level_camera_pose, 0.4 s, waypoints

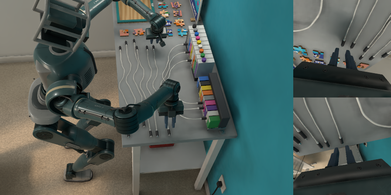R 147 1285 761, 4 94 -34, 99 0 10, 21. L 83 1285 1305, -4 94 33, -99 0 -14, 21. Base. Camera 1348, 3 81 58, 100 -3 0
R537821440504594466599500510021 L521821576496594533401500486021 B500500500

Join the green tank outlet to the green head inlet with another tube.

R536834440503594466600500510021 L520834576497594534401500489021
